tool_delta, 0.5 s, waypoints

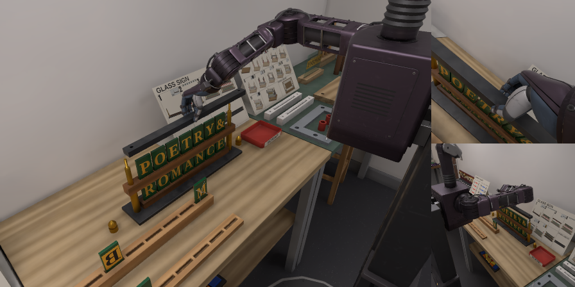R -84 466 809, -12 98 -15, -82 -1 58, 23, tips 15 19 104, 18 56 106, 4 54 105, -10 52 102, -23 51 91. Base. Camera 729, -1 58 82, 100 1 0

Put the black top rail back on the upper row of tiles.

R516525511499500500485t504549469i499469485m501484492r501492498l501499499 B500500500
